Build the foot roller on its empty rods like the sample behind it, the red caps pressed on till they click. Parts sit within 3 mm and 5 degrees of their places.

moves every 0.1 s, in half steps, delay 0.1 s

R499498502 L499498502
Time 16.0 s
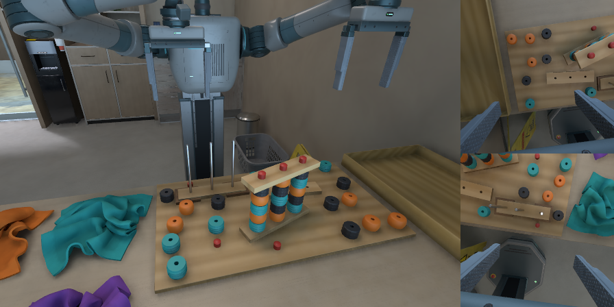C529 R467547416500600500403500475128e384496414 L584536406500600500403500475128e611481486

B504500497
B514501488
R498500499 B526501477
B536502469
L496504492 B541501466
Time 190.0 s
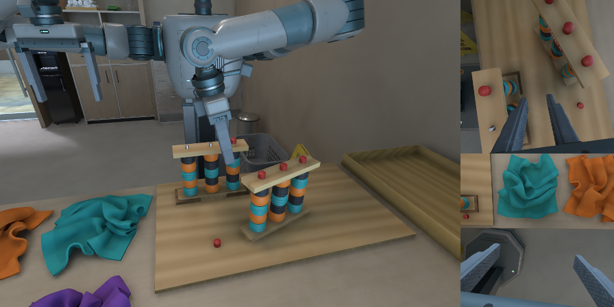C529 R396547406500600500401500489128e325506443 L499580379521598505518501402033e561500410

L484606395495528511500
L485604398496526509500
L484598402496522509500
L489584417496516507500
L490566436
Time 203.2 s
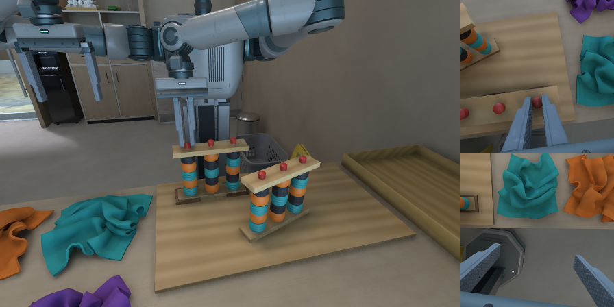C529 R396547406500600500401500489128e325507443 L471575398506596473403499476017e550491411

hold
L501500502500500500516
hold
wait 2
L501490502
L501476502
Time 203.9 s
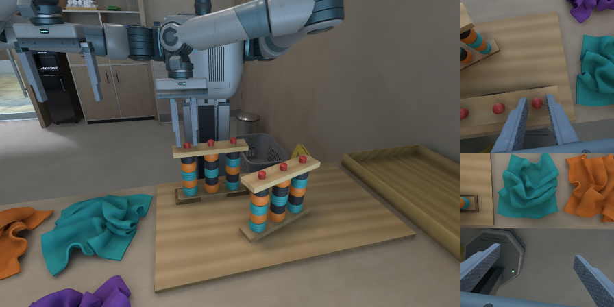C529 R396547406500600500401500489128e325507443 L471575398506596473403499476033e550491411

L501470502508500502500
L501474502521500505500
L501484502537500511500
L501492502544500513500e532538495
L501498502540500512500e522534495
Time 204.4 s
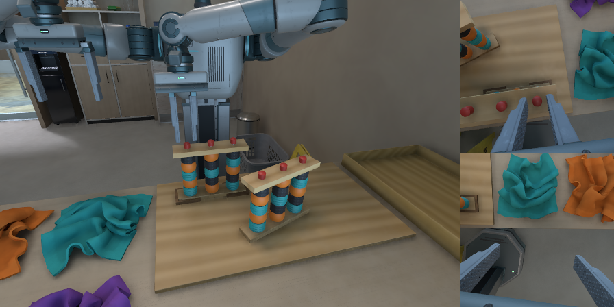C529 R396547406500600500401500489128e325507443 L471571398503599488403500475033e554493411

L501496502527500508500
hold
hold
L501498502500500500467
hold
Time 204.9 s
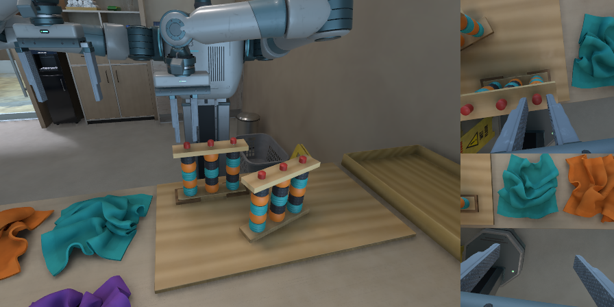C529 R396547406500600500401500489128e325506443 L471571398499600500403499475019e556495410

hold
hold
L501502502
L503510503
L503518503
L503526503
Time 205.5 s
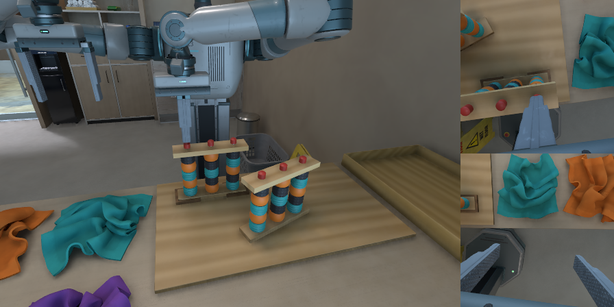C529 R396547406500600500401500489128e325506443 L471572398499600500403499475000e555496410

L501526502
L501532502
L501534502
hold
hold
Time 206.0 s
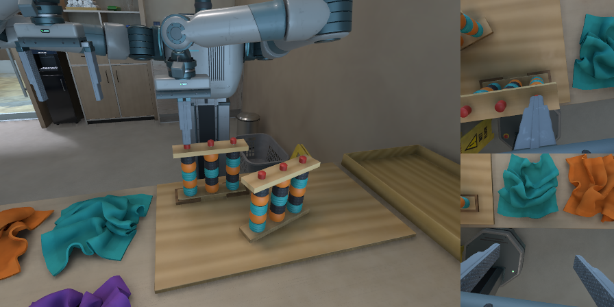C529 R397547406500600500401500489128e325506443 L471573398499600499403499475000e556497410

hold
L501512502
L507494504
L533486510
L563480519
L590482527
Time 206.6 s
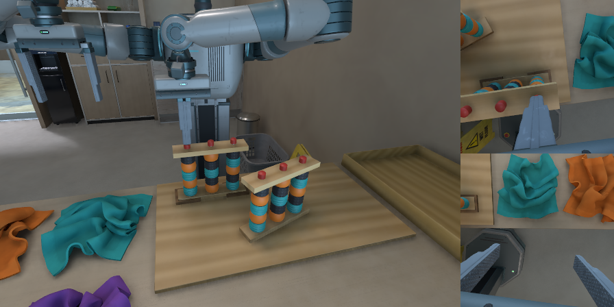C529 R396547406500600500401500489128e325507443 L472573398500600500403500476000e556497410

L598490529
L575506522
L542516512
L517524506
L505528503
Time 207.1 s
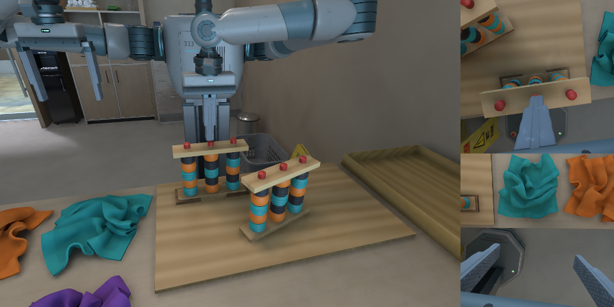C529 R397547406500600500401500489128e325506443 L487572402499600499403499475000e571497415

L503528505
L503534503
L503534503
hold
hold
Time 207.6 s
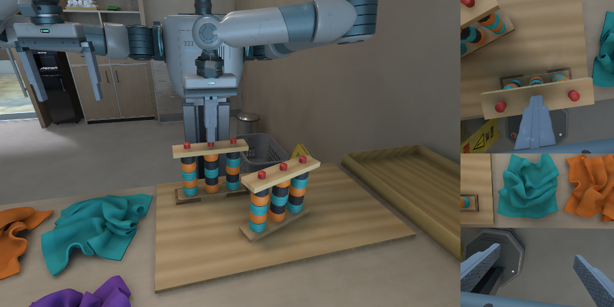C529 R396547406500600500401500489128e325506443 L487573402499600498403499475000e572498415

hold
L503512503e492500498
L509494504
L534486512
L565480520
L590482527
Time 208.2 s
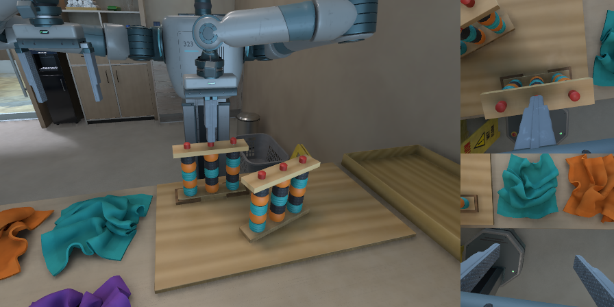C529 R396547405500600500401500489128e326507443 L489573403499600500403499476000e575496416

L595492531
L573506523
L542516514
L518524504
L505528503
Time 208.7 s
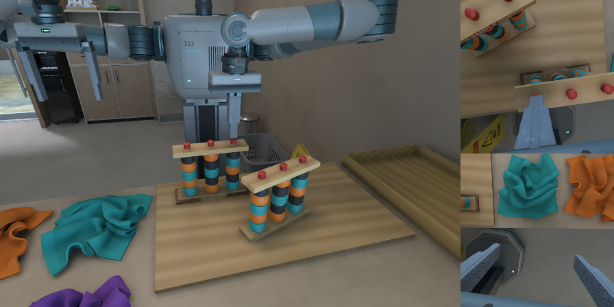C529 R397547406500600500401500489128e325507443 L503573407499600499403499475000e587498422

L501528502
L501534502
L501534502
Le495514495
hold
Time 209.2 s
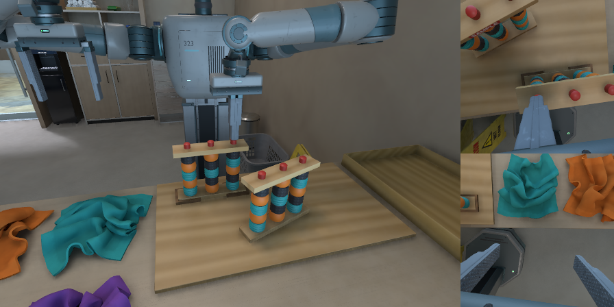C529 R396547406500600500401500489128e325507443 L503573407499600498403499475000e587498422

hold
hold
hold
L501510502
L504484501
L506452499
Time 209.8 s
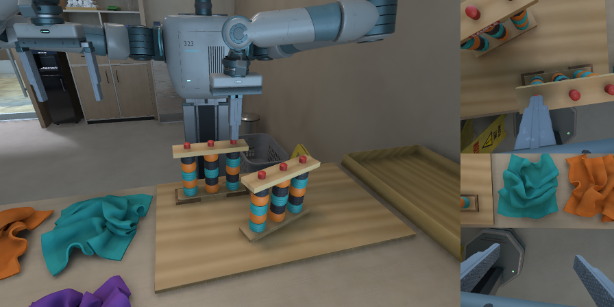C529 R396547406500600500401500489128e326507443 L503573407499600499403499475000e587497422

L515416495500500500540
L535390490500500500540
L560388481500500500540e539448542
L586402467500498500540e558464551
L607418455500500500540e569476557
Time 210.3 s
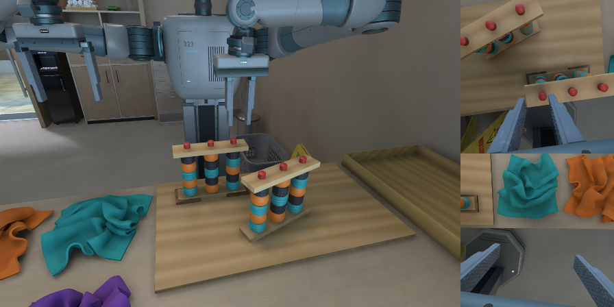C529 R396547406500600500401500489128e325507443 L509557404500600500403500475054e593489428

L623438447500500500540
L630454446500500500540
L618468452500500500521
L597480461
L565488476
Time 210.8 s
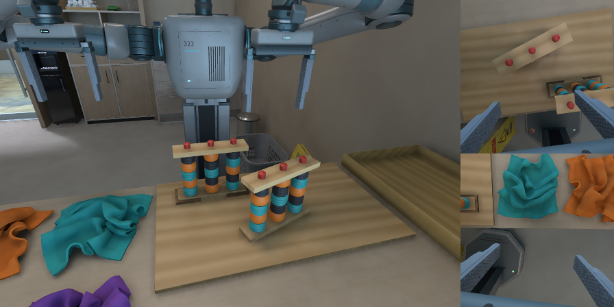C529 R397547406500600500401500489128e325506443 L532547394499600500403499475128e606489438

L536494488
hold
hold
hold
hold
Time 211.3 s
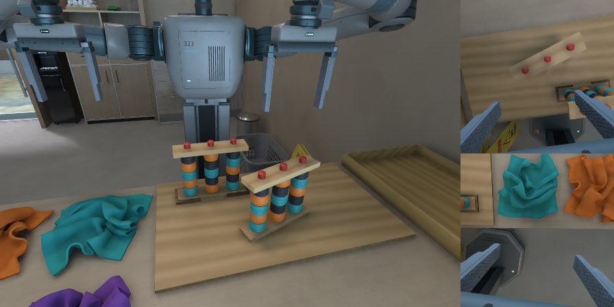C529 R397547406500600500401500489128e325506443 L538546392499600500403499475128e608490440

hold
hold
hold
hold
hold
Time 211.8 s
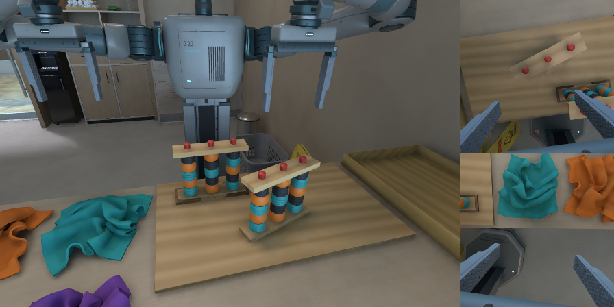C529 R397547406500600500401500489128e325506443 L538546392499600500403499475128e608490440

hold
hold
hold
hold
hold
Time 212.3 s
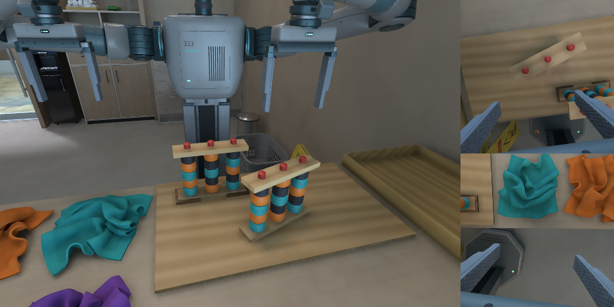C529 R397547406500600500401500489128e325506443 L538546392499600500403499475128e608490440

done
